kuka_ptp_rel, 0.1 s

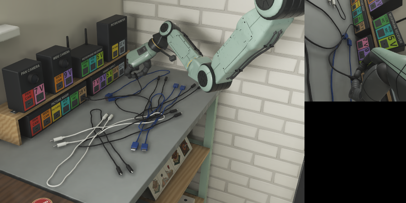R joints 38 32 75 35 -82 -91, 679 -326 44, 30 -28 -91, 68 73 0, 0, tips 22 44 128, 24 67 131, 8 54 76, -14 52 68. Torso joints 625. Base. Camera -47 1004 707, 39 -80 -46, -90 -45 2

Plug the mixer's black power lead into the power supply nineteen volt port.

PTP_REL {A1 -0.52, A2 -0.77, A3 1.21, A4 1.20, A5 -2.48, A6 -2.53}
GRIP(0.6)
